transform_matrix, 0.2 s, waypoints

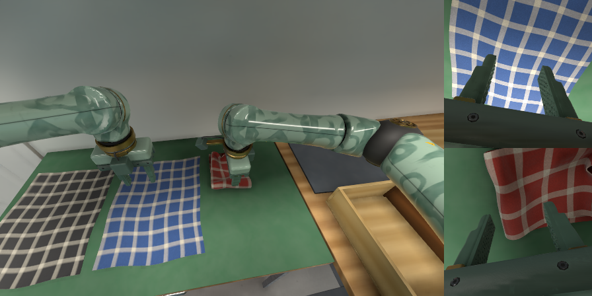R 482 -101 65, 14 0 -99, 99 -3 14, 59. L 471 149 111, 0 1 -100, -1 -100 -1, 51. Base. Head -10 46. Camera 180 -14 493, 68 -12 -72, -17 -98 0
right matrix: 0.028 0.989 0.143 0.482 1.000 -0.028 -0.004 -0.101 0.000 0.143 -0.990 0.065; gripper: 0.059
left matrix: 1.000 -0.014 -0.001 0.471 -0.014 -1.000 0.005 0.149 -0.001 -0.005 -1.000 0.111; gripper: 0.051
base: 0.000 0.000 0.000
head: -0.176 0.802

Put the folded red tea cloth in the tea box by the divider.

right matrix: 0.055 0.987 0.153 0.482 0.998 -0.055 -0.002 -0.102 0.007 0.153 -0.988 0.048; gripper: 0.056
